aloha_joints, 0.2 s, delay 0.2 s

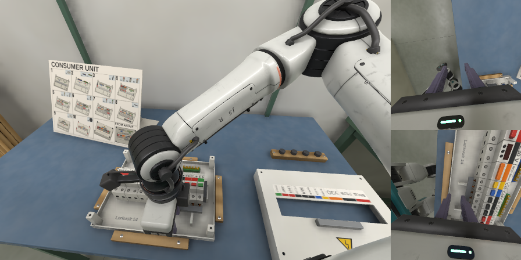R joints 110 12 -111 120 -80 67 35, 303 -15 45, 0 0 -100, 92 -39 0, 31. L joints 106 77 -87 119 102 -104 -69, 360 353 163, 0 0 -100, 92 -38 0, 55. Torso joints 347. Base. Camera 150 -25 473, 71 -23 -67, -30 -95 0
[1.844, 1.342, -1.526, 2.076, 1.779, -1.811, -1.203, 0.43, 1.920, 0.217, -1.935, 2.094, -1.399, 1.164, 0.611, 0.24, 0.347, 0.000, 0.000, 0.000]

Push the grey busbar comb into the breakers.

[1.843, 1.340, -1.527, 2.074, 1.778, -1.810, -1.204, 0.43, 1.923, 0.233, -1.949, 2.072, -1.392, 1.161, 0.570, 0.24, 0.347, 0.000, 0.000, 0.000]
